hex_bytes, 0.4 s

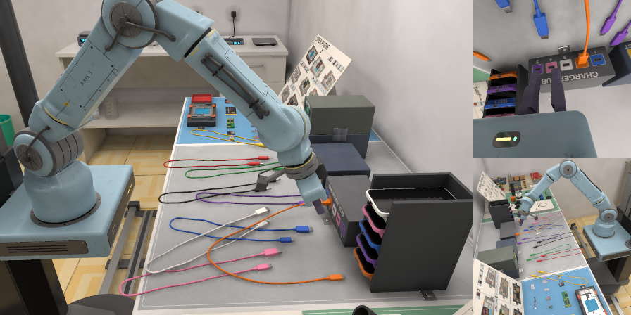R 171 455 627, 42 91 2, -7 0 100, 19. Base. Camera 532, 0 48 87, 100 0 0

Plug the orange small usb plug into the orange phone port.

8A93B58487BB8007ACBD8800800800
